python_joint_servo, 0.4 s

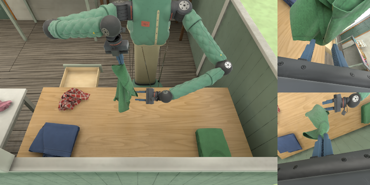R joints 105 46 -76 102 110 -105 -110, 728 -199 1462, 0 14 -99, 15 98 14, 2. L joints 64 36 -82 104 137 -36 -40, 679 -116 1068, -21 -95 -25, -83 4 56, 43. Torso joints 815. Base. Camera 1387 -121 2116, -57 1 -82, 2 100 1
right.servo_j([1.837, 0.806, -1.322, 1.781, 1.921, -1.828, -1.919])
right.gripper.move(0.002)
left.servo_j([1.111, 0.621, -1.438, 1.808, 2.391, -0.635, -0.705])
left.gripper.move(0.043)
torso.move(0.815)
base.move(0.000, 0.000, 0.000)

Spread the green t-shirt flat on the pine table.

right.gripper.move(0.000)
left.servo_j([1.117, 0.586, -1.445, 1.796, 2.371, -0.616, -0.680])
left.gripper.move(0.040)
